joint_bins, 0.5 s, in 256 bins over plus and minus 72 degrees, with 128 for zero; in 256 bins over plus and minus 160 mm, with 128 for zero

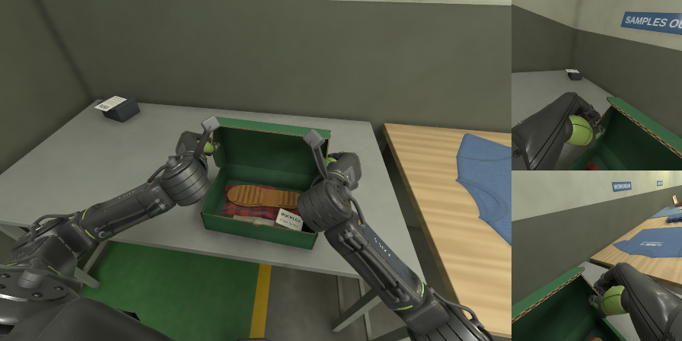R joints 41 6 -56 113 -22 -98 117, 530 16 220, 68 44 -58, 61 -78 13, 0, tips 18 42 124, 20 58 126, 4 53 126, -12 50 120, -27 50 109. L joints 23 49 -31 137 -7 -99 126, 483 294 223, 80 -15 -58, -28 -95 -14, 0, tips 19 -42 124, 20 -57 127, 3 -51 126, -12 -49 120, -27 -48 109. Torso joints 427. Base. Head 21 46. Camera 97 30 597, 65 25 -72, 36 -93 0

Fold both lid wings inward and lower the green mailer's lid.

127 128 126 129 124 128 130 0 126 127 128 128 128 128 128 128 128 128 128 128 128 128 128 126 127 125 129 121 128 130 0 127 128 128 128 129 127 128 128 128 128 129 128 128 128 128 128 128 128 128 128 128
